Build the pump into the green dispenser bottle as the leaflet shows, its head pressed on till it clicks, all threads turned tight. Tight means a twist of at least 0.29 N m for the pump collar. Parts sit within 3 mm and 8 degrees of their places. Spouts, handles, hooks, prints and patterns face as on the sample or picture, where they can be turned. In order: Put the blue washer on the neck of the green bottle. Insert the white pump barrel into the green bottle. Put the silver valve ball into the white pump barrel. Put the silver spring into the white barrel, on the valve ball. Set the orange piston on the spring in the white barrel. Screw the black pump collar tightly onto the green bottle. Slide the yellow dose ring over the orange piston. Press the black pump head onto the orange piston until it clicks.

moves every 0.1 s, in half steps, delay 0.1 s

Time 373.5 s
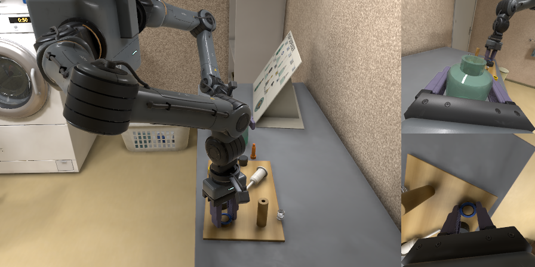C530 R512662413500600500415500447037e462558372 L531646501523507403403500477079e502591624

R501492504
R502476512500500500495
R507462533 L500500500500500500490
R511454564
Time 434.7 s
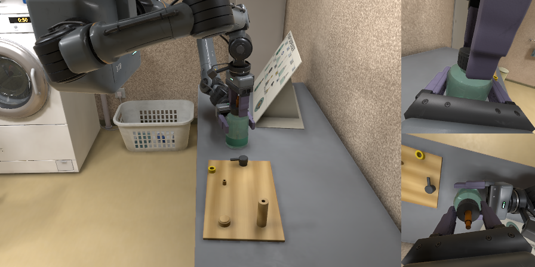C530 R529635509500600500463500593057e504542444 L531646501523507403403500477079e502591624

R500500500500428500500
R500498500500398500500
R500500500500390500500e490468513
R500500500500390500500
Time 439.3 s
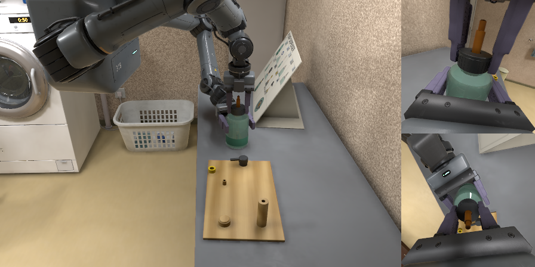C530 R529635509500600500599500489046e500531449 L531646501523507403403499477079e502591624

R501500502500600500500
R501500502500596500500e508524491
R503500500500586500500
R500500500500496500500 L500500500500500500500
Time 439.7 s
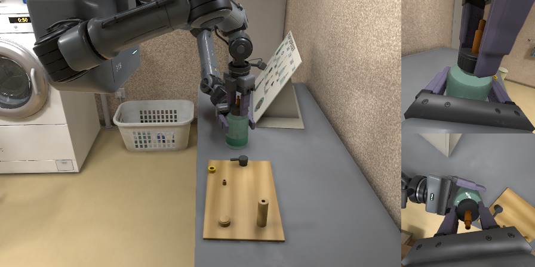C530 R529635509500600500564500423046e503537446 L530646501522507403402499478079e502591624

hold
hold
hold
hold
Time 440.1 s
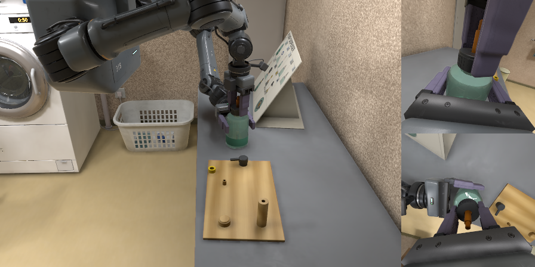C530 R529635509500600500556500417046e503537446 L531646501524507403403500476079e502591625

R500500500500492500511
hold
hold
hold
hold
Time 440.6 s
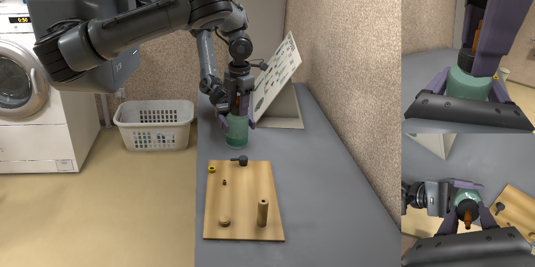C530 R529635509500600500556500417046e503537446 L531646501524507403403499476079e502591625

hold
hold
hold
R500478500
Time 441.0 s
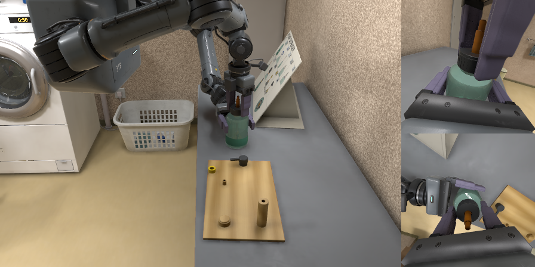C530 R529635509500600500559500419057e503537446 L530646501521507402402499479079e502591624

R497456497500498500500
R489454480500490500500
R477468459500480500500
R467494434500466500500
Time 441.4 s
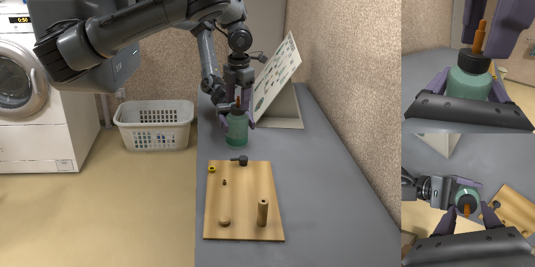C530 R528628507500600500562500422057e501532443 L530646501521507402402499479079e502591624

R455520418500452500500
R452540413500444500500
R453552414498440501500
R457558419498440501500e486510442
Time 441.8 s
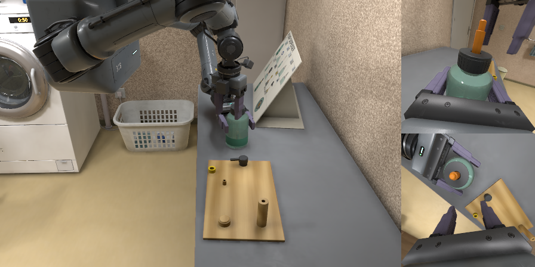C530 R519631490501600500585499447057e497530426 L530646501521507402402500479079e502591624

R458562423501444502500e485514445
R460570429501454502500
R466572437500468500500
R478562458500484500500
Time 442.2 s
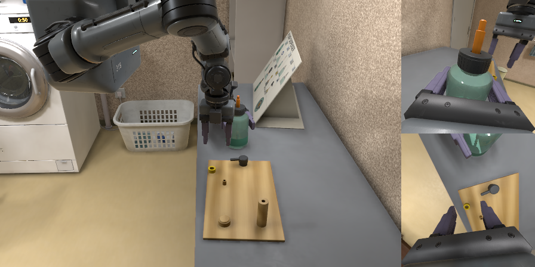C530 R509645473500600500599500486057e494534414 L530646501521507402402499479079e502590624

R488546479500494500500
R496524493
hold
hold
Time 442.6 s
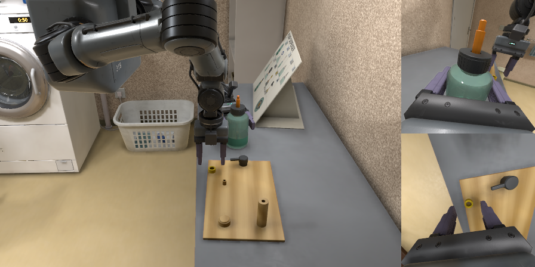C530 R506655467500600500600500494057e495540409 L530646501521507402402499479079e502591624

R500500500
R500504500500500500479
R501518502
R501530502500502500500e509530505
R500532500e507538496
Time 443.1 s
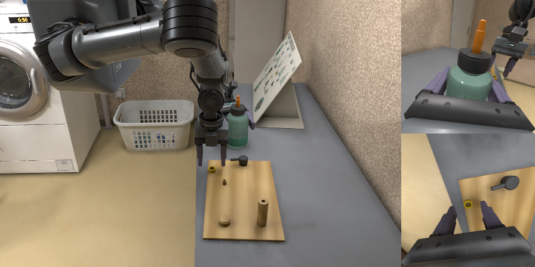C530 R506657467500600500600500494057e495542410 L530646501521507402402499479079e502590624

R500526500e505536493
R500514500e503522497
hold
hold
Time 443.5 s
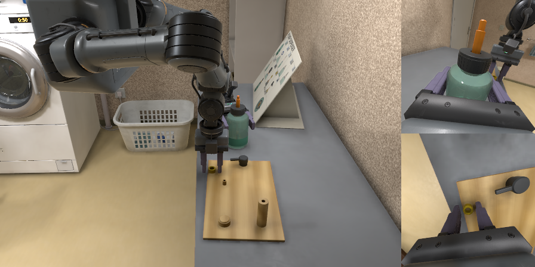C530 R506663467500600500600500493036e497549409 L530646501521507402402499479079e502591624

hold
R500500500
hold
hold
R500500500500500500483
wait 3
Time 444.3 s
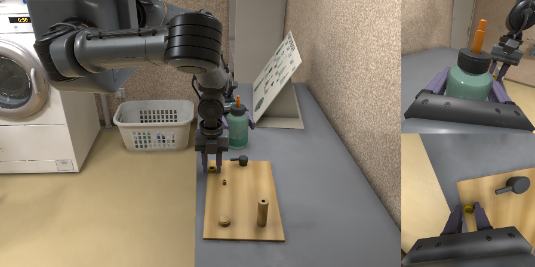C530 R506663467500600500600500493023e497549409 L530646501521507402402500479079e502590624

hold
hold
R500490500
R501474502
R506454511
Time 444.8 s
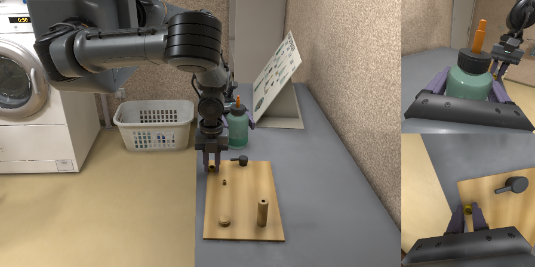C530 R506661467500600500600500493022e496548409 L530646501521507402402500479079e502590624

R513434525
R522422539
R528422550
R530424555
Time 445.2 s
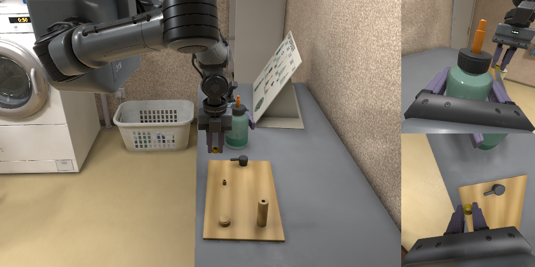C530 R509648472500600500600500493022e495540411 L530646501521507402402500479079e502590624

R533426559
R534430560
R535434564e501460558
R536436566
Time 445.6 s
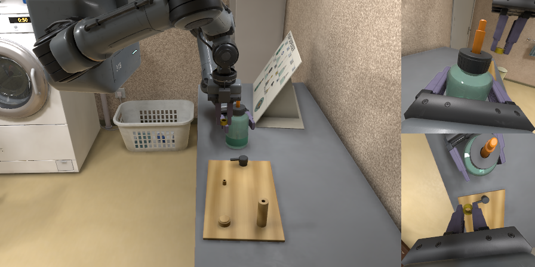C530 R517630487500600500600500493022e496531421 L530646501521507402402499479079e502590624

R536440569
R537448570
R536460566
R529478554
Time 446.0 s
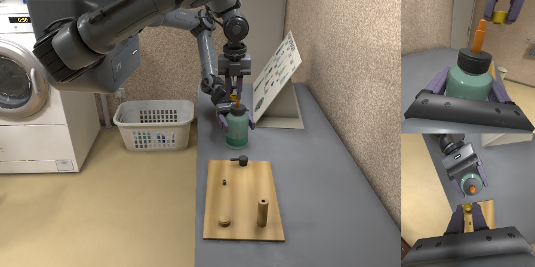C530 R524618500500600500600500493022e496524436 L530646501521507402402499479079e502591624

R520504533
R511514517
hold
hold
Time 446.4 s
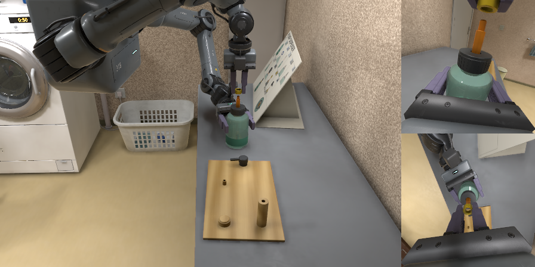C530 R529617509500600500600500493022e497525445 L530646501521507402402500479079e502590624

hold
R500504500
R500510500
R500520500
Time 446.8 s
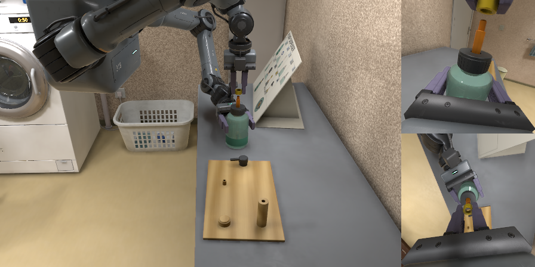C530 R529618509500600500600500493022e498525445 L530646501521507402402500479079e502590624

R498530501
R498536501
R501538502
R500534500
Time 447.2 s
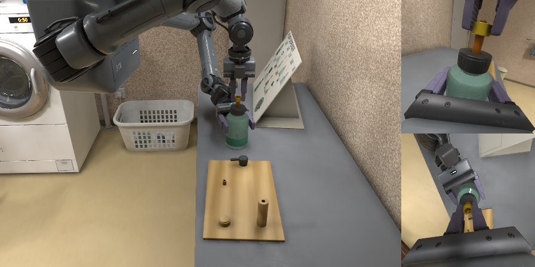C530 R529625509500600500600500493022e499528445 L530646501521507402402500479079e502590624

R500524500
R500512500
hold
hold
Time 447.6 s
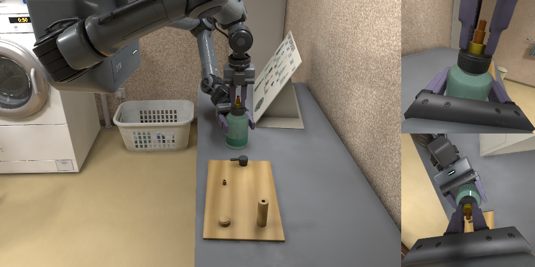C530 R529629509500600500600500493022e501532446 L530646501521507402402500479079e502590624

R500500500500500500520
hold
hold
hold
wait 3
